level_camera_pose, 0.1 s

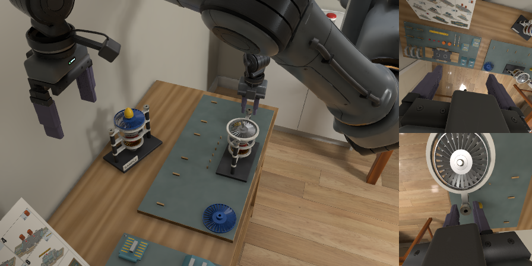R 204 846 1048, 1 100 0, -97 1 24, 31. L -210 417 500, 0 100 0, 32 0 95, 94. Base. Camera 1042, 2 68 73, 100 -3 0
R551712512501600500403501524031 L448604375500600500532500595094 B500500500

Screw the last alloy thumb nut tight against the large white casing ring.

R551712512501600500402501479031
